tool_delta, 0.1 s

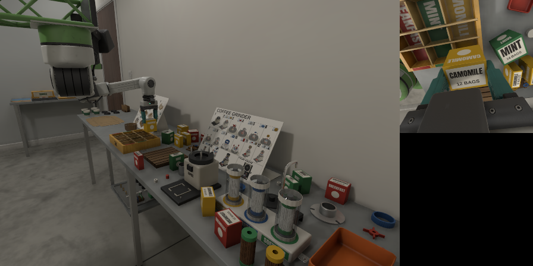R -305 317 1268, 0 100 -1, 79 0 61, 65. Base. Camera 483, 0 30 95, 100 -1 0

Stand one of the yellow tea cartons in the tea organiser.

R500500507500500500497 B500500500
